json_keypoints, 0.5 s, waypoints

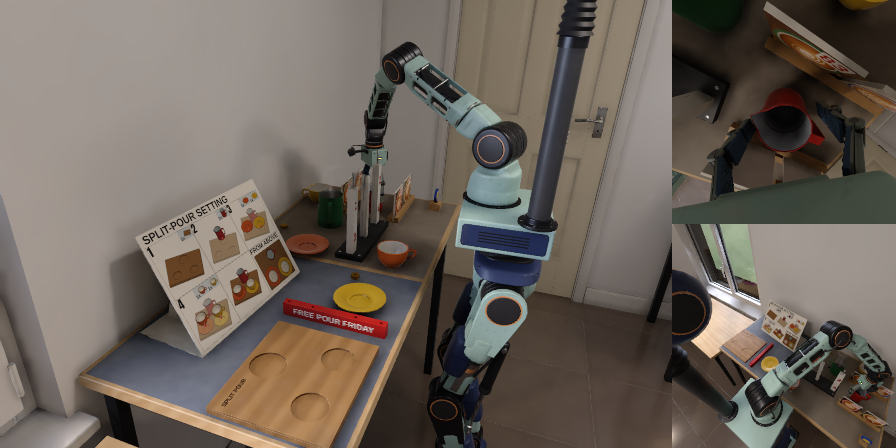R 450 -379 65, -1 -1 -100, 66 -75 0, 106. Base. Camera 38 1292 734, 29 -86 -42, -95 -32 1
{"arm": {"points": [451.1, -377.4, 185.2, 408.4, -331.0, 65.3, 491.1, -426.0, 65.2]}, "base": [0.0, 0.0, 0.000]}

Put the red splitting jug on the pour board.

{"arm": {"points": [450.5, -376.9, 184.5, 421.5, -345.5, 64.4, 477.4, -410.8, 64.6]}}
